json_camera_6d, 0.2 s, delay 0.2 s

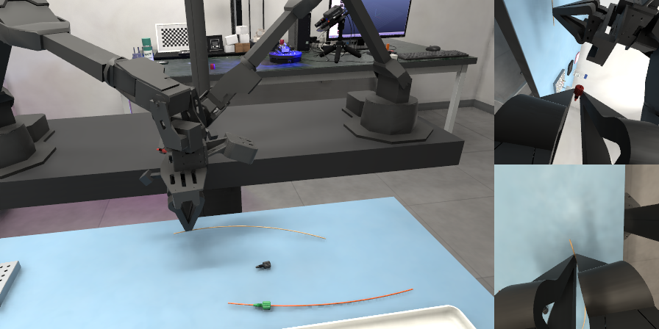R -92 95 562, 5 90 43, -23 -41 88, 1. L -151 -32 635, -42 56 -71, -5 -80 -60, 9. Camera 365, -3 -90 -44
{"right": {"position": [-0.092, 0.095, 0.562], "rotation": [-0.972, 0.143, -0.186, -0.229, -0.413, 0.882], "gripper": 0.001}, "left": {"position": [-0.151, -0.032, 0.635], "rotation": [0.905, 0.221, -0.363, -0.047, -0.797, -0.602], "gripper": 0.009}}

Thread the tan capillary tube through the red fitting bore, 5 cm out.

{"right": {"position": [-0.106, 0.064, 0.564], "rotation": [-0.998, 0.065, -0.020, -0.052, -0.528, 0.847], "gripper": 0.001}, "left": {"position": [-0.162, -0.003, 0.607], "rotation": [0.909, 0.215, -0.357, -0.046, -0.800, -0.599], "gripper": 0.004}}
